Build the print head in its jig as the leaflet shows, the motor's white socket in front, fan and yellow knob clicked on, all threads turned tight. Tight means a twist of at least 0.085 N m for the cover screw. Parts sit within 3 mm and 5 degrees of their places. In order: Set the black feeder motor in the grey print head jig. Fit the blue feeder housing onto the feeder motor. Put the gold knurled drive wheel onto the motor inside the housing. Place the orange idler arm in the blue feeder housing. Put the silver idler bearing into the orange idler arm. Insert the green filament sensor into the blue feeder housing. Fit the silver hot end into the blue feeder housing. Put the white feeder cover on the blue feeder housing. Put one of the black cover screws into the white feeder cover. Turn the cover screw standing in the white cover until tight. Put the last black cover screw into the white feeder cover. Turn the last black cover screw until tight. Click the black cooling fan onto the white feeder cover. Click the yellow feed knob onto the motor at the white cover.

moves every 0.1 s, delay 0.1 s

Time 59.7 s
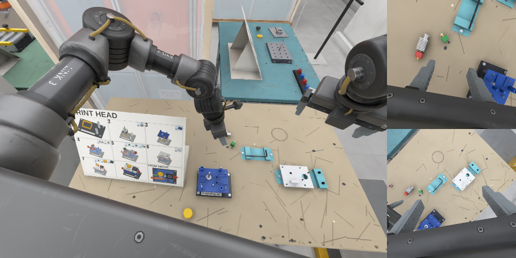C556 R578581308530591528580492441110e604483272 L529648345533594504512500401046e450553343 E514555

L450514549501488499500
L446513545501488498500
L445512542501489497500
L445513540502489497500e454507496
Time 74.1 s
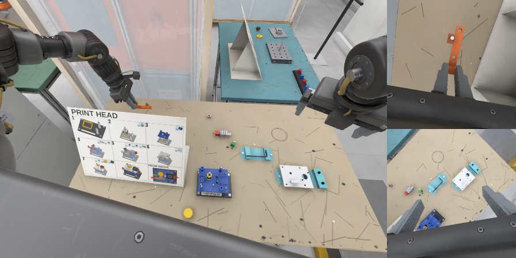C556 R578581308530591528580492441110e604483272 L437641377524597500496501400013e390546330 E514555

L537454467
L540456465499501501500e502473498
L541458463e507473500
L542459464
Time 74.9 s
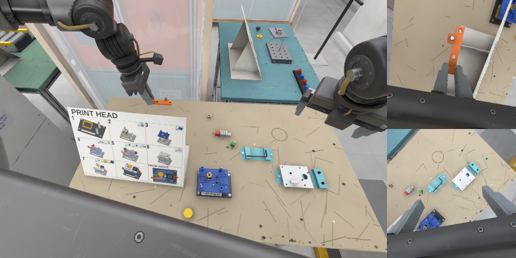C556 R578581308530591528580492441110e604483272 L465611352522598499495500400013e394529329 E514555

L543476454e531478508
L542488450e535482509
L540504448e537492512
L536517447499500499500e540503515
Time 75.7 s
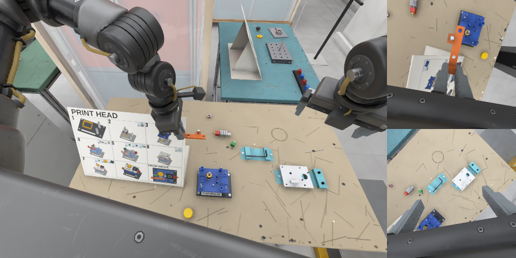C556 R578581308530591528580492441110e604483272 L494615313522597499495500400013e428526340 E514555

L523541455499500498500
L520542463
L513543474
L507543484e525543501
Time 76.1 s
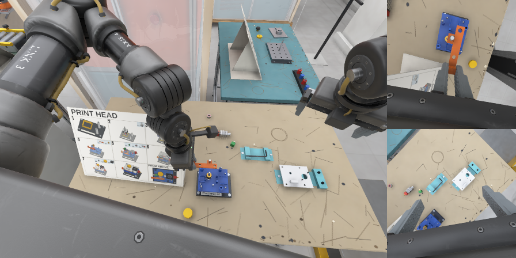C556 R578581308530591528580492440110e604483273 L502632299524597498495499400013e448541343 E514555

L502541493
L500539498
L500537500
L500536500
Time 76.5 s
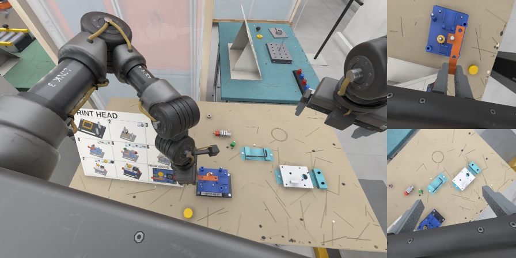C556 R578582308530591528580492441110e604483272 L503646297524597498495499400013e451554343 E514555

L500533500
L499528500
L499517500
L500507500
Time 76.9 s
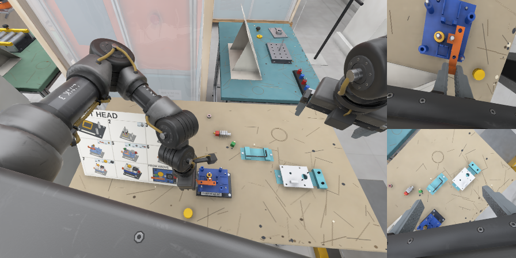C556 R578582308530591528580492441110e604483272 L502658297524597498495499400013e447569341 E514555

hold
hold
hold
L500501499
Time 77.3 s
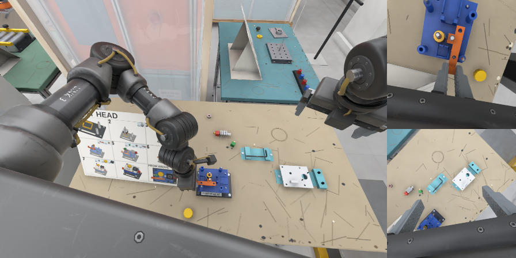C556 R578582308530591528580492441110e604483273 L503659297524597498495499400013e447569341 E514555

L500502499
L499504499
L500505500
L500507500
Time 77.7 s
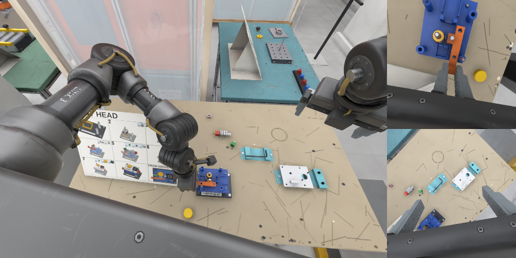C556 R578582308530591528580492441110e604483273 L503660296524597498495499400013e447571341 E514555

L500508500
L499507500501500499500
L500507500
hold
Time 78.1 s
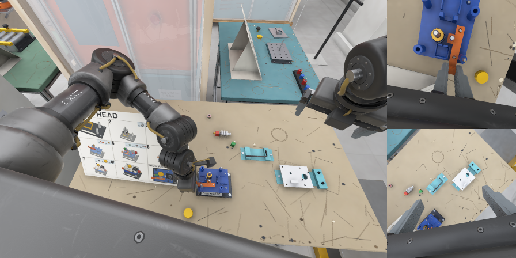C556 R578582308530591528580492441110e604483273 L503662296525597499495500400013e446573340 E514555

hold
L500500500
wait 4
L500501500
hold
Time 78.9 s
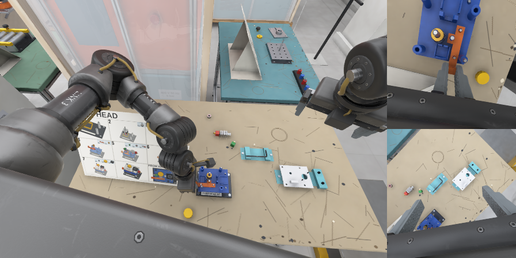C556 R578582308530591528580492441110e604483273 L503663296525597499495500400013e446574340 E514555

hold
L500501500500500501510
L500501500500500501506
hold
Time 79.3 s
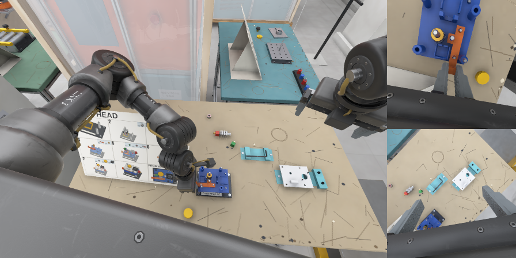C556 R578582308530591528580492441110e604483273 L503663296524597499495500400016e446574340 E514555

hold
hold
hold
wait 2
L500494500
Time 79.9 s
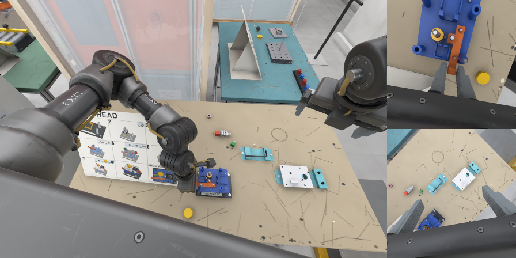C556 R578581308530591528580492441110e604483273 L503663296524597499495500400019e446574340 E514555

L500486500e503485505
L502473501e509472506
L505462503e514459506
L517456508500497502500
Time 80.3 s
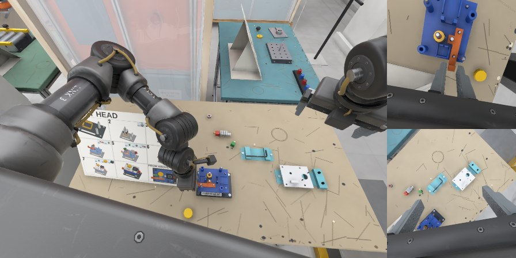C556 R578581308530591528580492441110e604483272 L503654297524597499495500400019e449564342 E514555

L530456515500494503521
L542462522500491505500
L546470529500490505500
L544479539501486505500
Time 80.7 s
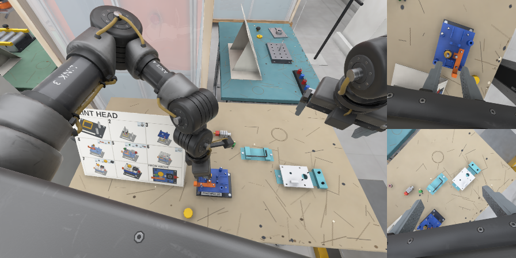C556 R578581308530591528580492440110e604483273 L517639305519598501505500400040e461547341 E514555

L535489549503483503500
L521501558504480500500
L508511563504479498500
L498519565505478496500e484512505
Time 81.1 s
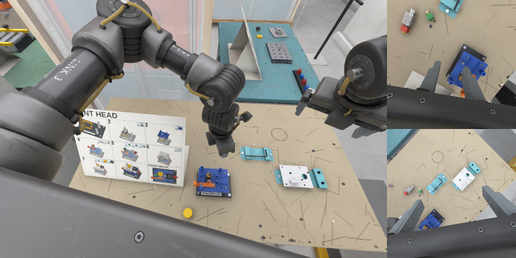C556 R578581308530591528580492441110e604483273 L526638325516598509529504404040e463546340 E514555

Re500500500 L494522565505479495500e482515505
L493523564505479495500
L493523564505479495500
L494523564505479494500
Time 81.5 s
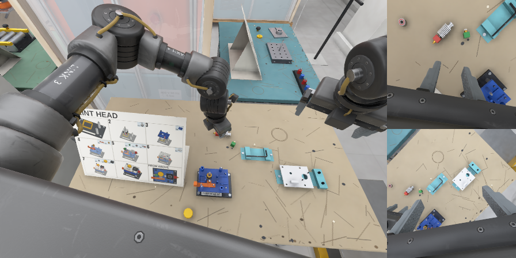C556 R578581308530591528580492441110e604483272 L525646349518597519555506416040e458552342 E514555

L493523564505479493500
L493523564505479492500
L493523564505480492500
L493522563505480492500
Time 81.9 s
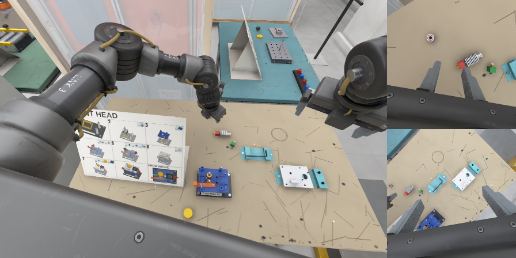C556 R578581308530591528580492441110e604483272 L523654370520594528573505432040e456559342 E514555

L494521558504482492500
L495522542504487494500
L497522523503493497500
L499516508502497499500
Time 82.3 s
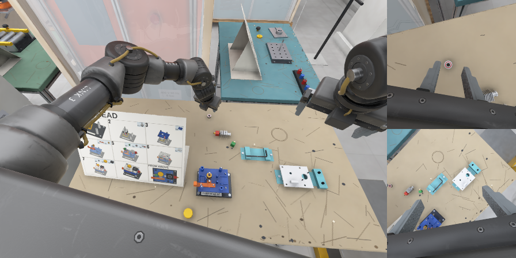C556 R578581308530591528580492441110e604483272 L521663390521591536586500450040e458570339 E514555

L499507502
hold
hold
hold
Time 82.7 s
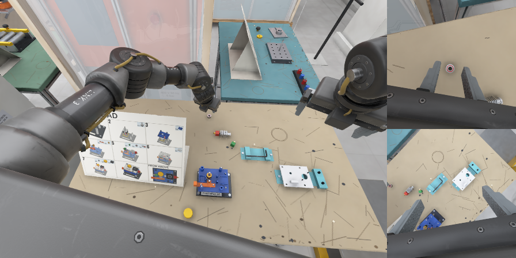C556 R578581308530591528580492441110e604483272 L521664391521590537587500450040e459571339 E514555

L501509501
L502518501
L502525500
L502525501
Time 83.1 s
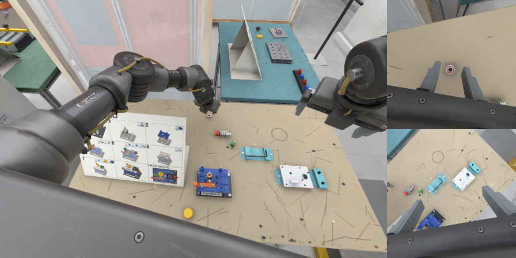C556 R578581308530591528580492441110e604483272 L521670391521590537587500450040e461575337 E514555

L501522501
L501518500
L499510500
hold
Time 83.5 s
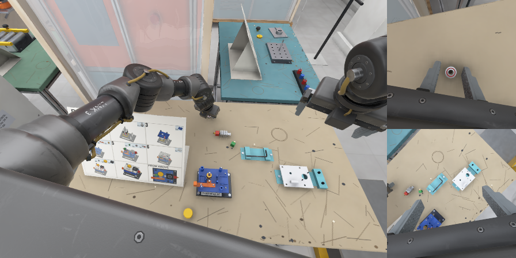C556 R578581308530591528580492441110e604483272 L521677392521590537587500450040e464581335 E514555

hold
L500500499500500500460
hold
hold
hold
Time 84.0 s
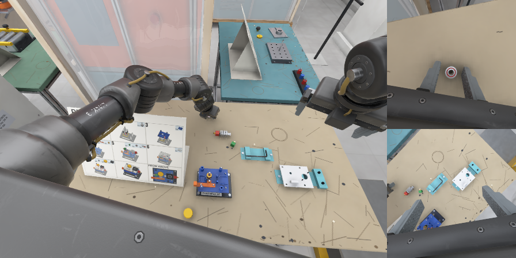C556 R578581308530591528580492441110e604483272 L521677392521590537587500450026e464581335 E514555

hold
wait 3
L500495500
L500488499
L499477494499504502500
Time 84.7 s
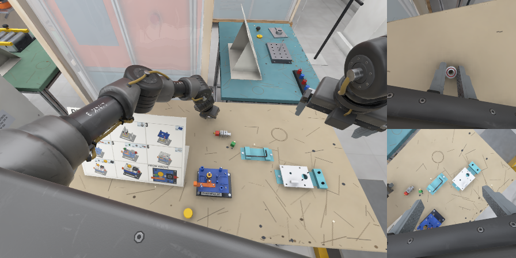C556 R578581308530591528580492441110e604483272 L521676391521590537587500450021e463580335 E514555

L499470485498510504500
L498472472497520508500
L498479460496528510500e491467510
L497484453495533511500
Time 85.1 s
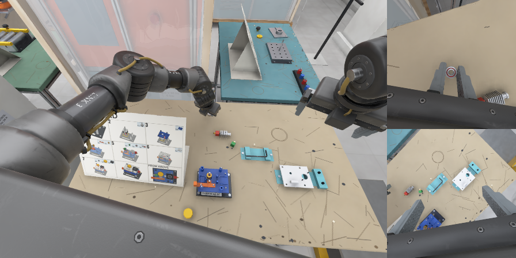C556 R578581308530591528580492441110e604483272 L521667386521592533580504440021e459572339 E514555

L496485451494535511500
L496486451494536510500
L496486451494535509500
L497486451494536507500
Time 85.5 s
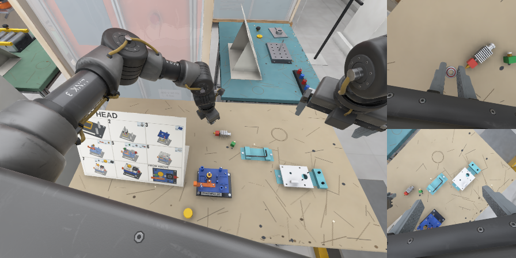C556 R578581308530591528580492441110e604483272 L520661366519597517540508409021e457558341 E514555

L496485451494536506500
L497485451493536504500
L497485451493536503500
L497485451493536501500
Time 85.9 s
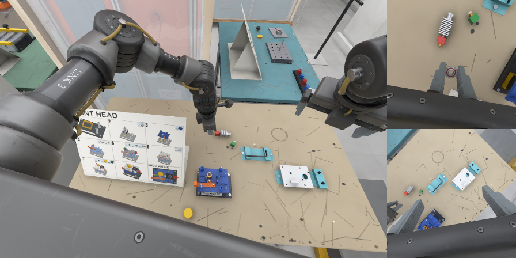C556 R578581308530591528580492441110e604483272 L519655348516599501495502400021e457550342 E514555

L497485451493536500500
L497484451492536498500
L497485451492536497500
L497484452492536495500e504484498
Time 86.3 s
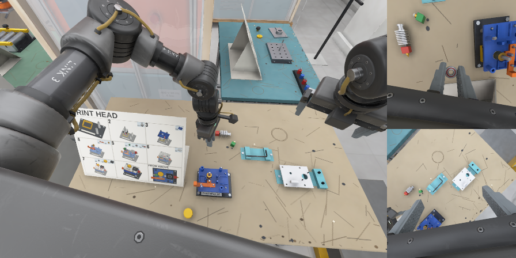C556 R578581308530591528580492441110e604483272 L518650332514598487455495411021e457546342 E514555

L497484452492535494500
L497484452492534493500
L496486451492534492500
L497493454492533491500
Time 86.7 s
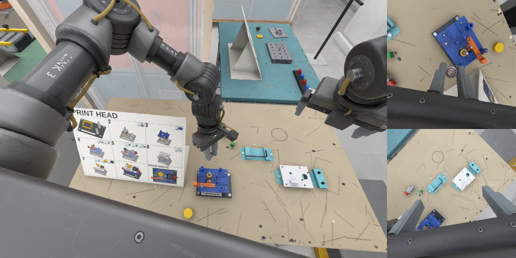C556 R578581308530591528580492441110e604483272 L517643311511595470416493446021e459540341 E514555

L497504459492529491500
L498519471494520493500
L499530485497510496500
L499534496
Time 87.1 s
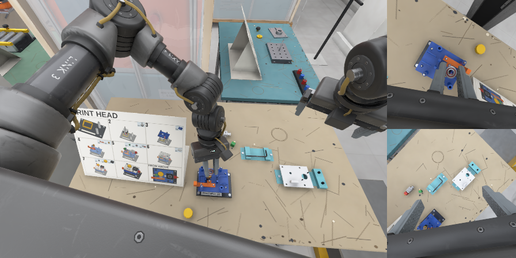C556 R578581308530591528580492441110e604483273 L516646298509591459402500478021e462546341 E514555

L500529499
L500518500500500500500
hold
hold
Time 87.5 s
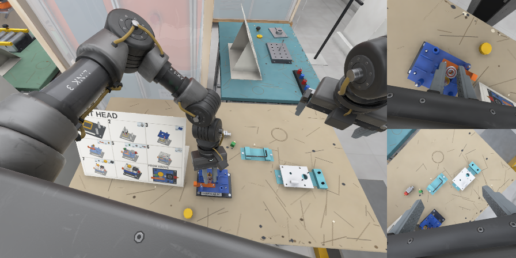C556 R578581308530591528580492441110e604483272 L516656297509590458402500479021e463552340 E514555

hold
hold
L500501500
L500502500
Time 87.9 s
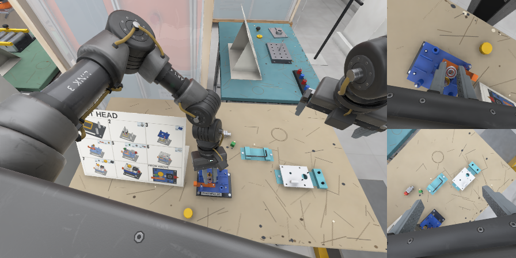C556 R578581308530591528580492441110e604483272 L516656297509590458402500479021e463553340 E514555

L500504500
L500506500
L499509500
L499511499
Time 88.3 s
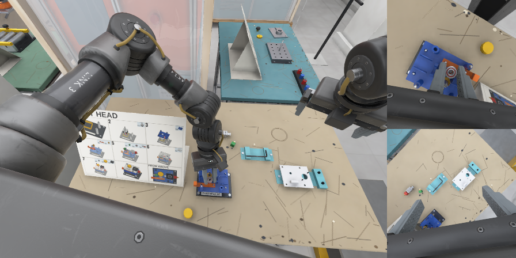C556 R578581308530591528580492441110e604483272 L516658297509590458402500479021e464554340 E514555

L500510500
L500507500
L500504500
hold
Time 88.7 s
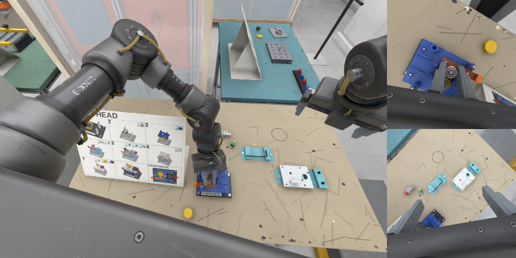C556 R578581308530591528580492441110e604483272 L516661297509590458402500479021e464557340 E514555

hold
L500500500500500500510
L500500500500500500506
hold
hold
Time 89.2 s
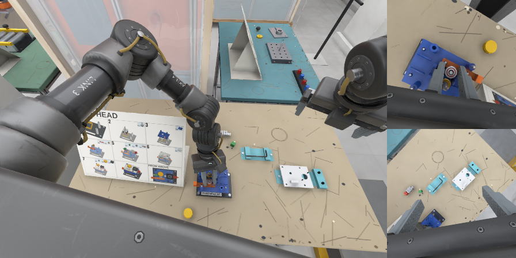C556 R578581308530591528580492441110e604483272 L516661297509590458402500479030e464557340 E514555

hold
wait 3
L500494500
L500487500
L500472500
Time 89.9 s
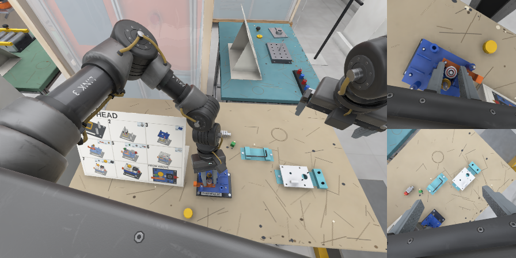C556 R578581308530591528580492441110e604483272 L516660297509590458402500479027e464555340 E514555

L500460500e494466503
L499448500500499500500e491457501
L497443501500497501500e487452500
L489442505502491504500
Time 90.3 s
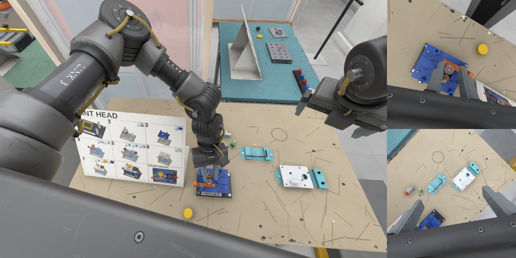C556 R578581308530591528580492441110e604483272 L515644297509591458402500478027e460541341 E514555

L479446511503484508500
L468458516504476511500
L462471520505471513500
L459481521506467514500
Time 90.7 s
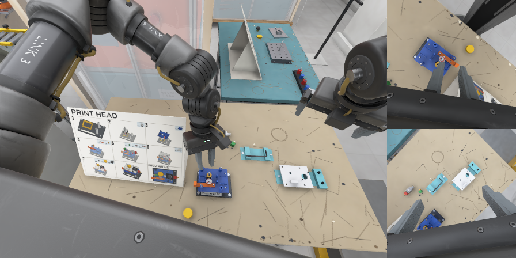C556 R578581308530591528580492441110e604483273 L507625302509593465411492456027e447525340 E514555

L458485522507466513500e466476494
L458487522507465512500e465478493
L458488522508465511500e465480492
L458488522507465510500e464482491
